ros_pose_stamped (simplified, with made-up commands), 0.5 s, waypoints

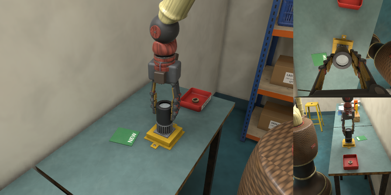R 474 144 115, 0 0 -100, -82 -58 0, 58. Camera -47 497 567, 74 -41 -54, -50 -86 -4
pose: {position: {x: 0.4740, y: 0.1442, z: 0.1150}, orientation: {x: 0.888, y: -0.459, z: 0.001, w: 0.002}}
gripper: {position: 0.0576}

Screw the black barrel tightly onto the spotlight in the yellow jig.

pose: {position: {x: 0.4741, y: 0.1439, z: 0.1142}, orientation: {x: 0.532, y: -0.847, z: 0.001, w: 0.001}}
gripper: {position: 0.0482}
